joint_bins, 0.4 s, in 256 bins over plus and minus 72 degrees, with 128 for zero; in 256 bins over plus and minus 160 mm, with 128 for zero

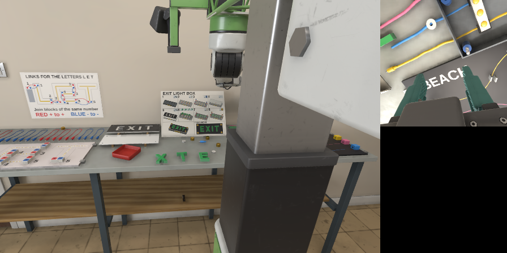R joints 9 73 87 61 -69 -91 -54, 768 -380 110, 5 14 -99, -29 -95 -14, 60. Torso joints 547. Base. Camera -459 224 537, 93 -11 -36, -11 -99 2

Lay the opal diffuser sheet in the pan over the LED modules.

120 132 139 149 133 122 138 162 129 128 128 128
